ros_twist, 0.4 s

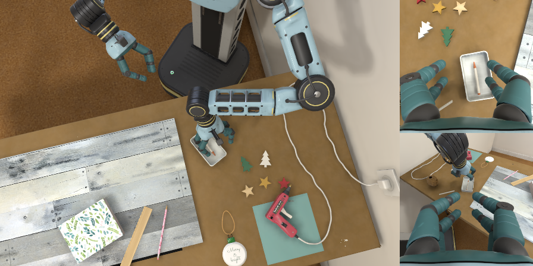R 380 22 241, 18 83 -53, 98 -21 0, 20, tips 19 -18 131, 19 18 131, -19 18 131, -19 -18 131. L 429 305 76, 21 45 -87, 87 -50 -5, 70, tips 19 43 129, 19 -43 128, -19 -44 129, -19 45 130. Camera 572 329 1085, -14 -9 -99, -52 85 0

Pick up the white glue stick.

right_twist: {linear: {x: 0.000, y: 0.000, z: 0.000}, angular: {x: 0.00, y: 0.00, z: 0.00}}
right_gripper: {position: 0.020}
right_thumb: {thumb_x: 0.000, thumb_y: 0.000, thumb_z: 0.000}
right_index: {index_x: 0.000, index_y: 0.000, index_z: 0.000}
right_middle: {middle_x: 0.000, middle_y: 0.000, middle_z: 0.000}
right_ring: {ring_x: 0.000, ring_y: 0.000, ring_z: 0.000}
left_twist: {linear: {x: -0.088, y: -0.034, z: -0.014}, angular: {x: -0.19, y: 0.25, z: -0.55}}
left_gripper: {position: 0.033}
left_thumb: {thumb_x: 0.000, thumb_y: -0.041, thumb_z: -0.034}
left_index: {index_x: 0.000, index_y: 0.038, index_z: -0.030}
left_middle: {middle_x: 0.000, middle_y: 0.039, middle_z: -0.036}
left_ring: {ring_x: 0.000, ring_y: -0.041, ring_z: -0.039}
